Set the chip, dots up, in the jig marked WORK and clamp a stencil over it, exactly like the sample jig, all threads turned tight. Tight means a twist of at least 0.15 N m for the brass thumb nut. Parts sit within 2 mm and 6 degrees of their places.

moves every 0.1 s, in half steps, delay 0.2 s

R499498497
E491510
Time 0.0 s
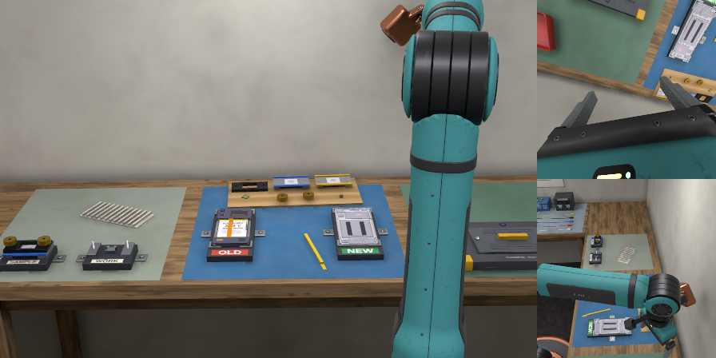C524 R589614615500600500411500454110

E468534
E436569
E405602
E385625
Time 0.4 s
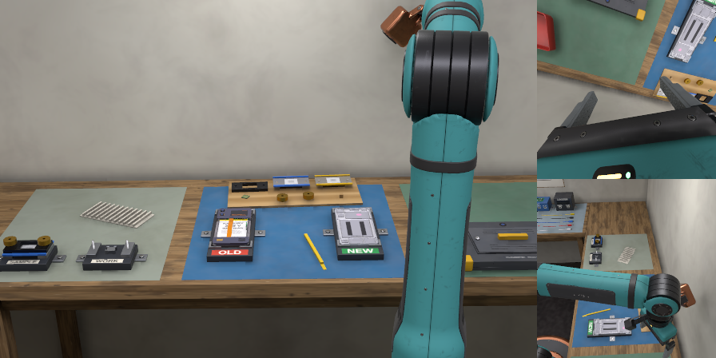C524 R589615615500600500411500454110

E381629
E394615
E423584
hold
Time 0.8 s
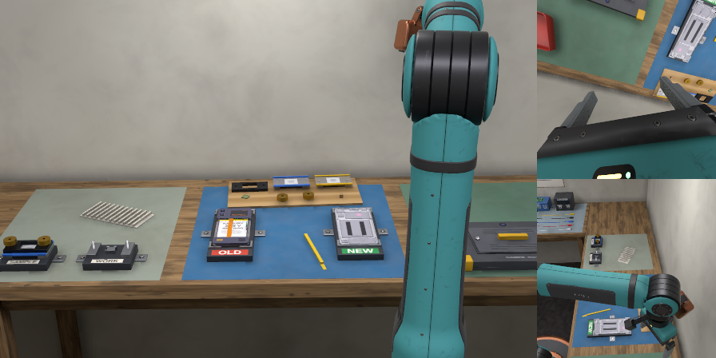C524 R589615615500600500411500454110

hold
hold
hold
hold
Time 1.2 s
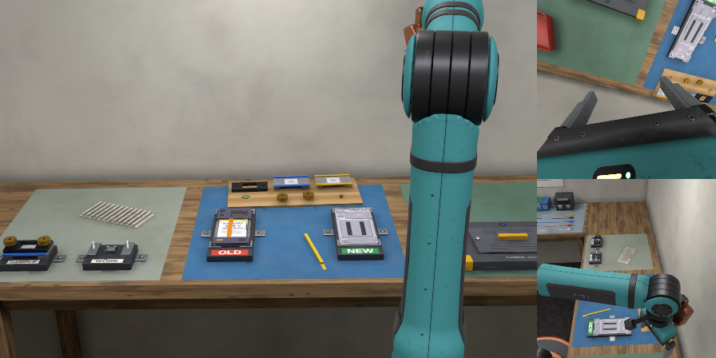C524 R589615615500600500411500454110

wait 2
R495496497500496500460
R483496498500492500460
R457496500500478500460
R428498502500462500460
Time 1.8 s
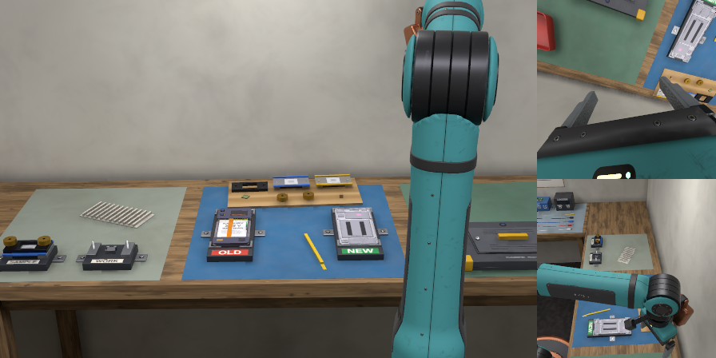C524 R589615615500600500412500453087

R394498504500438500464
R365498506500420500500
R344498508502408501500
R333500508501402501500
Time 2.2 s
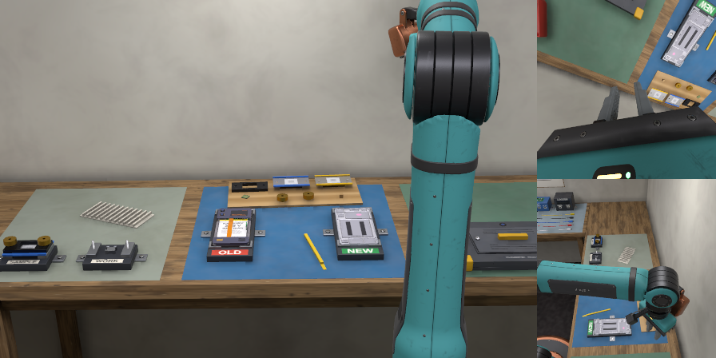C524 R581615616500600500420500440022

R330508509501400502500
R329522507501398502500
R329548507500398500500
R328574508500396500500
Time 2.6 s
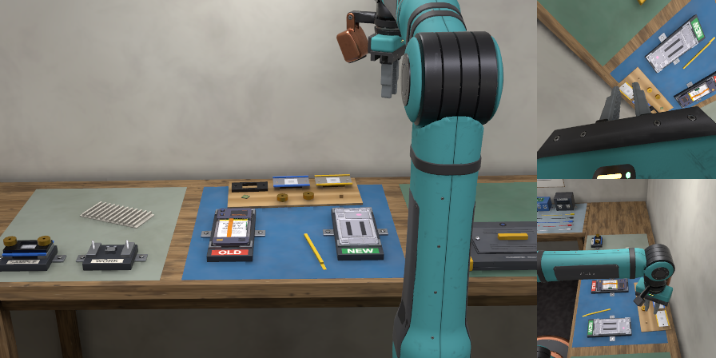C524 R554615618501600500464500407022

R329602508498396502500
R328624509498396502500
R330638509498398502500
R329644509500398502500
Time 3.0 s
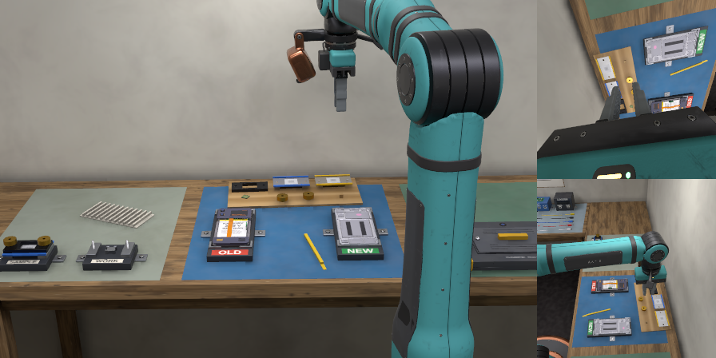C524 R529626619501600500516500401022

R330644508499398502500
R335634506501402503500
R351614508500412503500
R373590506500426503500
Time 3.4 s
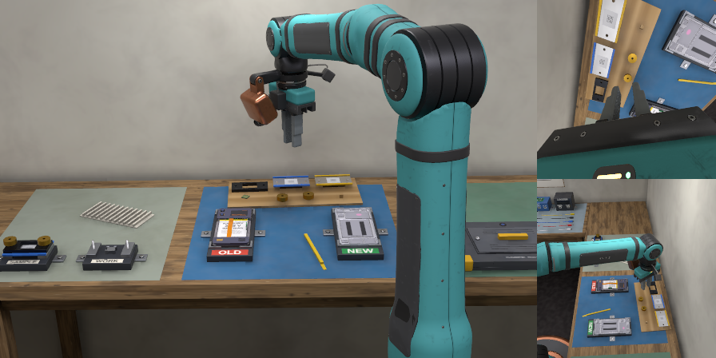C524 R503648621501600500564499423022

R409560503501448502500
R441536502501466502500
hold
hold
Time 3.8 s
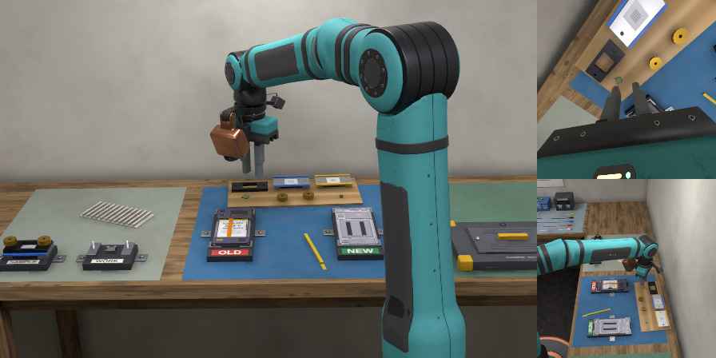C524 R485661622501600500588500452022

hold
hold
hold
hold
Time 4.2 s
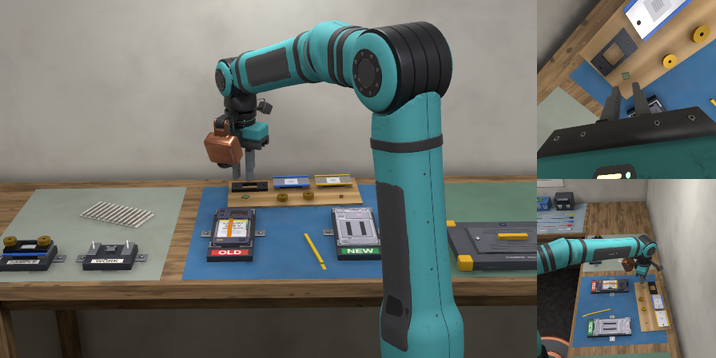C524 R482663622500600500590500457022

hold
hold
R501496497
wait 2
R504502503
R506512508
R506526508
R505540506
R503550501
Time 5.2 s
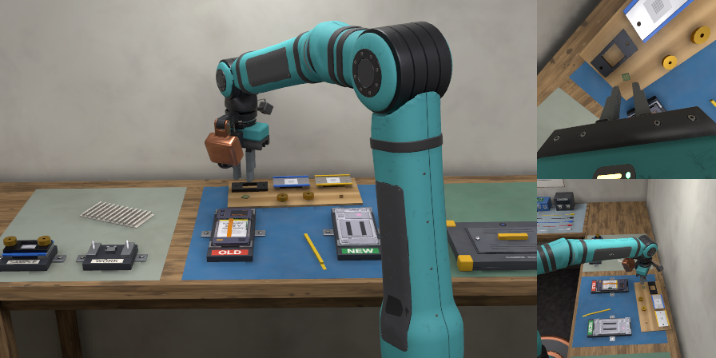C524 R483664623500600501590500457022

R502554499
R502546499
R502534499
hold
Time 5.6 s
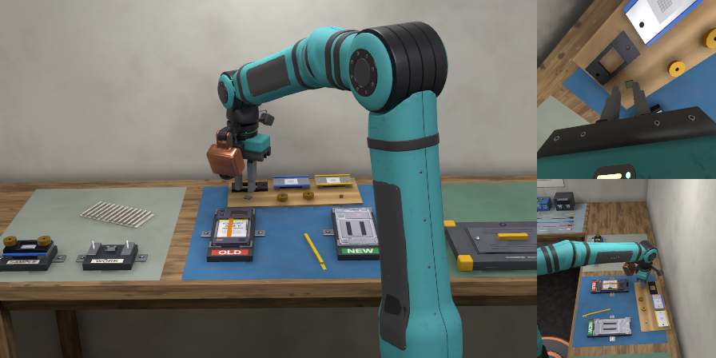C524 R483672624500600500590500457022

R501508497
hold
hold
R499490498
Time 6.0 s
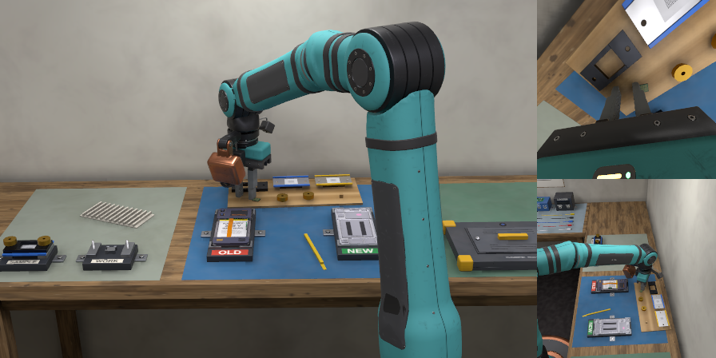C524 R483675624500600500590500457022

R502482499
R503464496
R506452495
R519456484
R531466476
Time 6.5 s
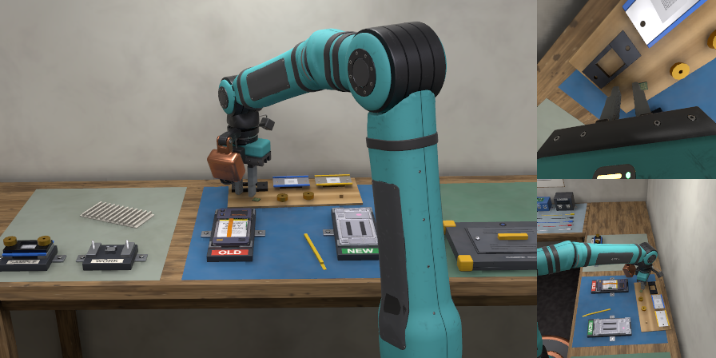C524 R483671623500600501590500457022

R536482474
R532490478
R522496485
hold
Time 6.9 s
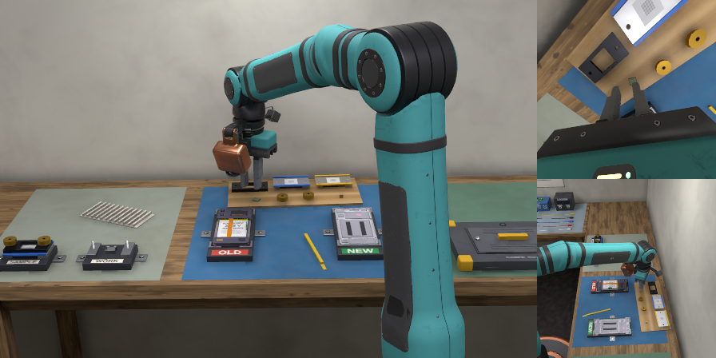C524 R488667620500600501590500457022

hold
hold
hold
R499504498
R499512498
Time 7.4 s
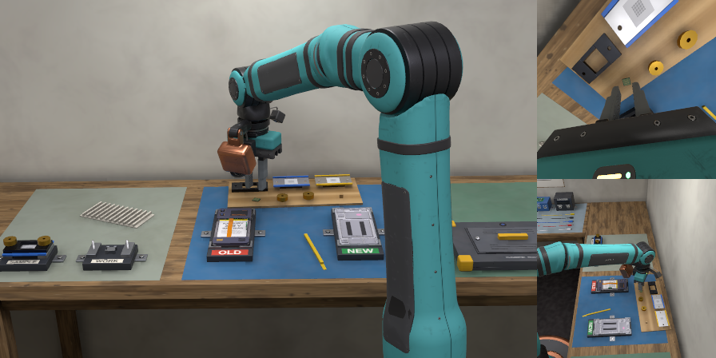C524 R489667619500600500590500457022

R502528499
R502540499
R502540499
R501532497
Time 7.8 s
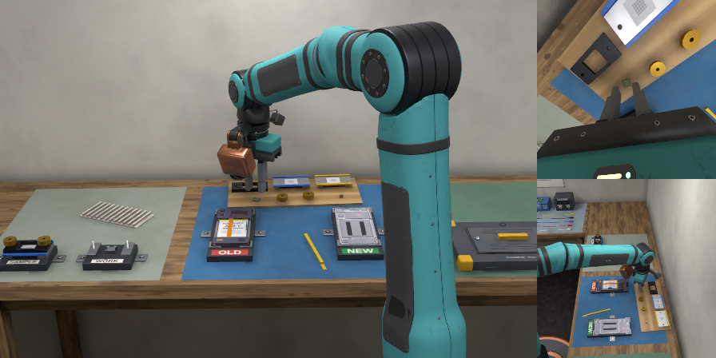C524 R489670619500600500590500457022

R501518497
hold
hold
R500500500
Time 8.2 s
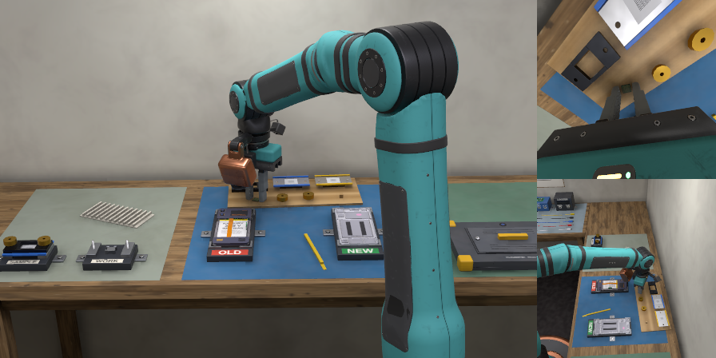C524 R489674619500600500590500457022

hold
hold
R500500500500500500490
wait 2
R501500497
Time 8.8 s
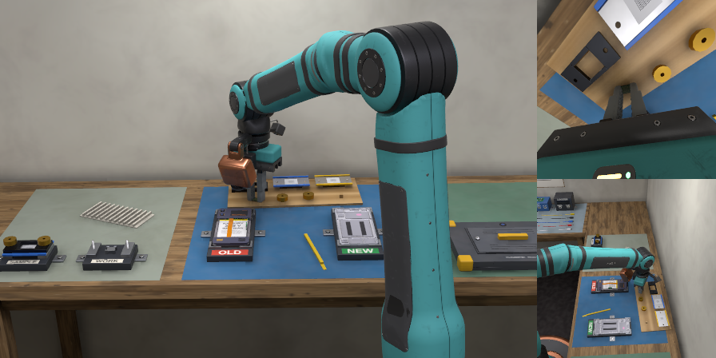C524 R489675620500600500590500457015

R501494497500500500496
R501486497
R495464494500502500500
R487434486500504500500
R465412468500512500500
R437400444500520500500
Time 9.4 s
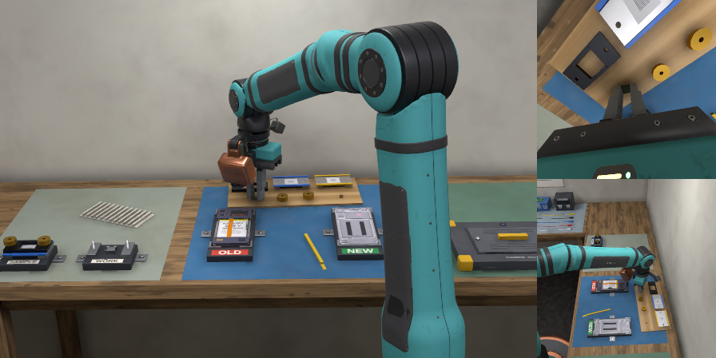C524 R488671619500600500590500456015

R410412418500534500500
R387436400500546500500
R374464386500558500500
R369482381498568501500
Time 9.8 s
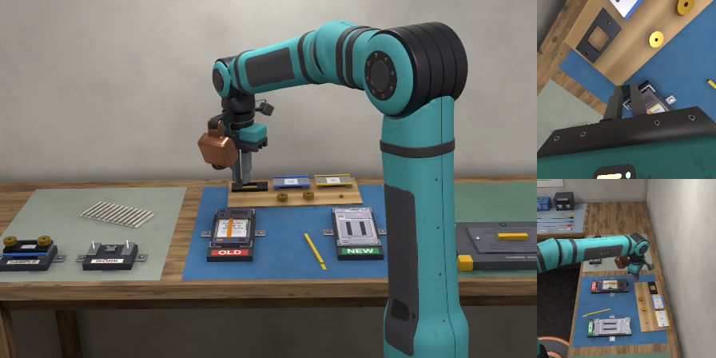C524 R477658609501600500583500444015

R366492379498574501500
R365498378499576501500
R364500379499576502500
R364500377500576503500
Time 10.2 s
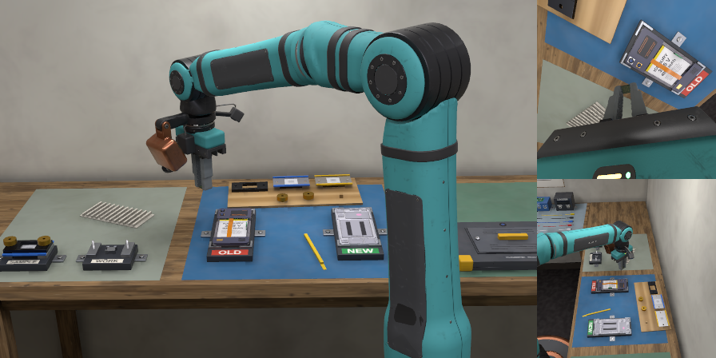C524 R460656594501600500562500421015

R364500379501574503500
R365500379499570502500
R373508386499560502500
R387522396500548502500
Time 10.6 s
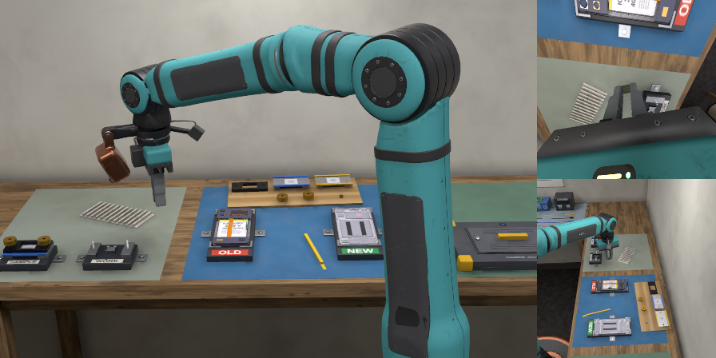C524 R437656574501600501523500403015

R411532418500534502500
R439534443500522502500
R465526467
hold
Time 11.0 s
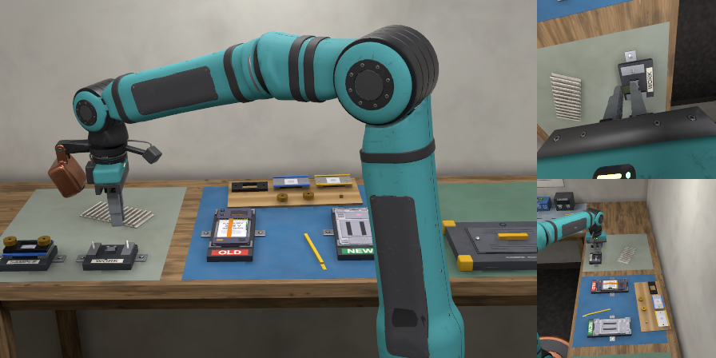C524 R421660560501600500501500400015

hold
hold
hold
R502506500500502500500
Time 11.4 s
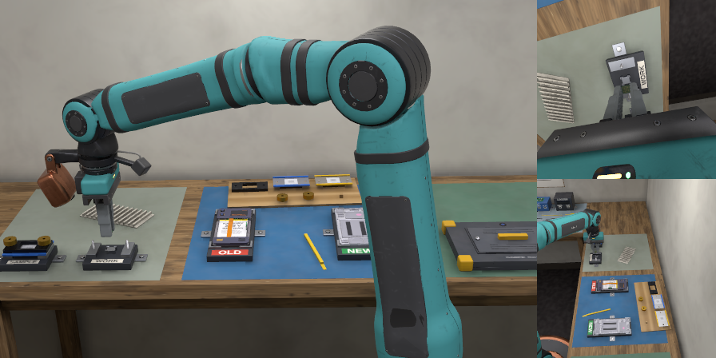C524 R419662558500600500499500400015

R504514502
R504530502
R504542500
R504542500
R504534498
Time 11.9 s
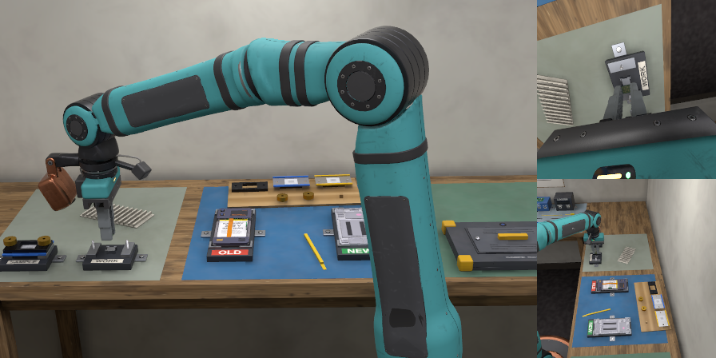C524 R419666559500600500498500400015

R502518500
hold
hold
hold
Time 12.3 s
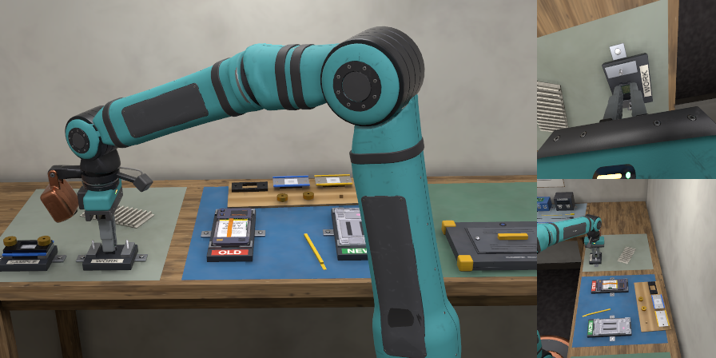C524 R419670559500600500498500400015

R502496500
R504492500
hold
R504494498
R504500498
R504504498
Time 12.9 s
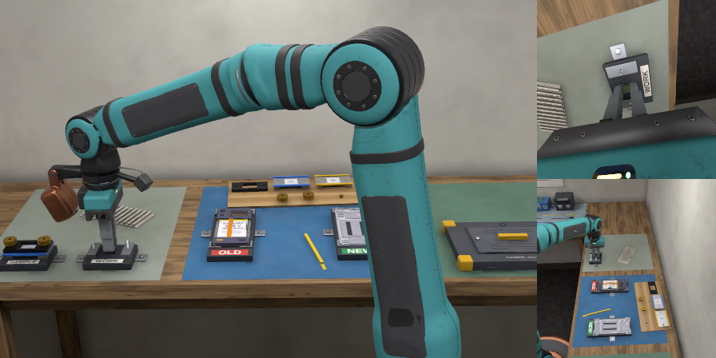C524 R419670559500600500498500400015

hold
hold
R502500500
hold
hold
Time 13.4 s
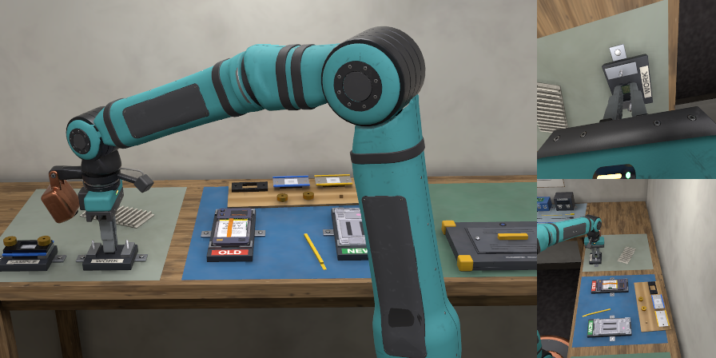C524 R420670559500600500498500400015

R502500500500500500510
R502500500500500500509
hold
hold
hold
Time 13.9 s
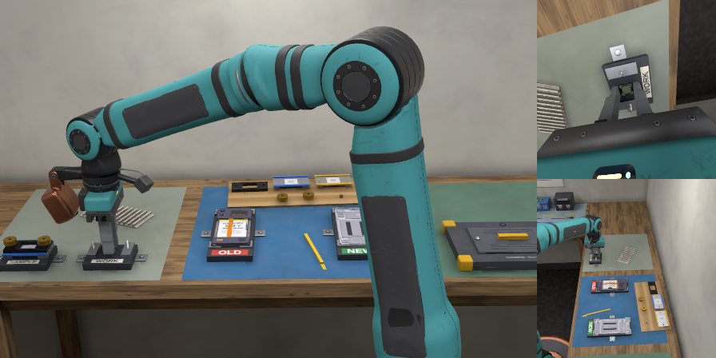C524 R420671559500600500498500400024

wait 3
R502496500500500500540
R502496500500500500540
R502496500500500500531
hold
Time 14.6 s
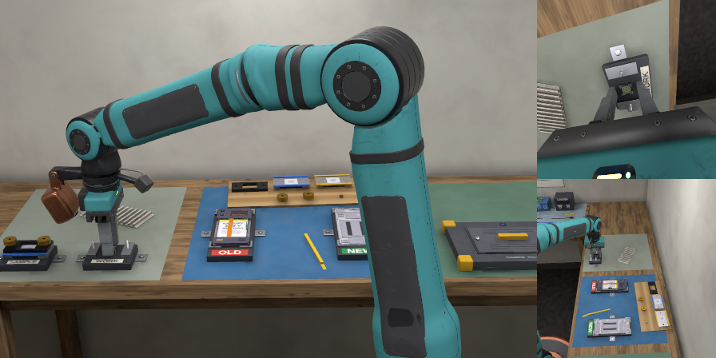C524 R420670559500600500498500400047

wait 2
R502494498
R502484498
R508464504
R518434512
R539418531
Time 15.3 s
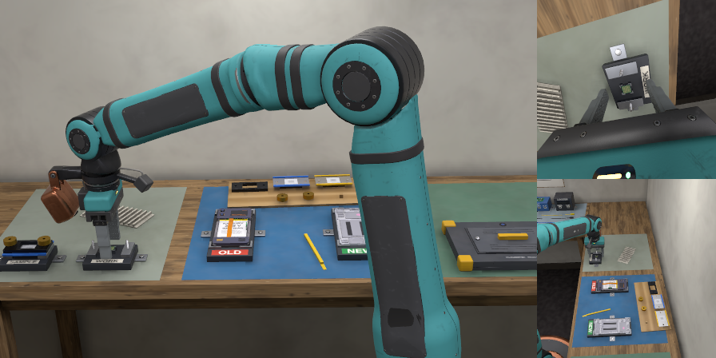C524 R420670559500600500498500400067

R565418555
R592438580
R614462600
R626480611
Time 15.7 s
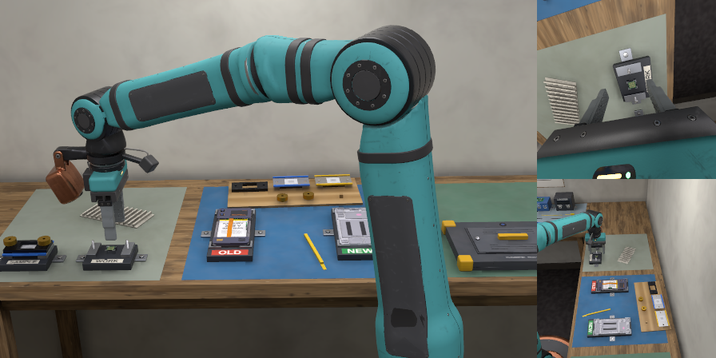C524 R425659564500600500498500400067

R634490615500498500500
R639496617
R638496617
R640498618502498498500
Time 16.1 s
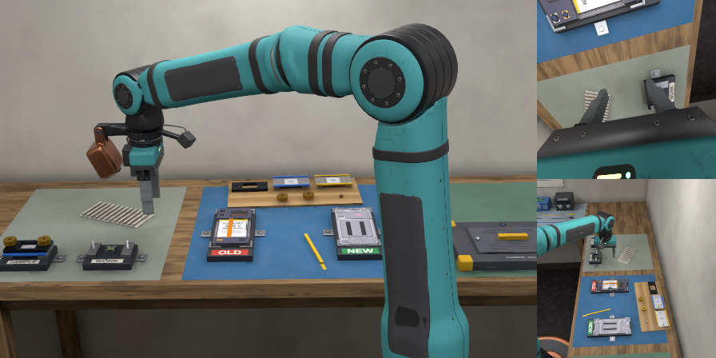C524 R441656578500600500498499400067

R638498620502498498500
R639500620502496498500
R639498621
R639500619
